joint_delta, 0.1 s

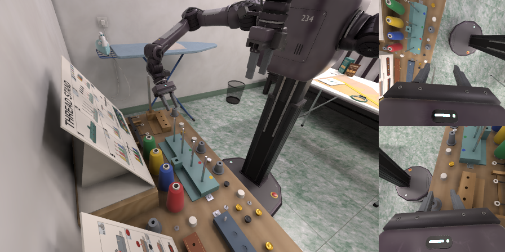R joints 55 76 -81 85 -60 36 6, 405 -339 66, -3 67 -74, 100 4 0, 43. L joints 138 21 -107 115 -71 41 94, 373 32 358, 0 0 -100, -100 1 0, 60. Torso joints 773. Base. Camera 882 292 539, -56 -58 -60, -75 66 7

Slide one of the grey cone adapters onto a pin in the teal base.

R506513496484476518465500 L500500500500500500500500
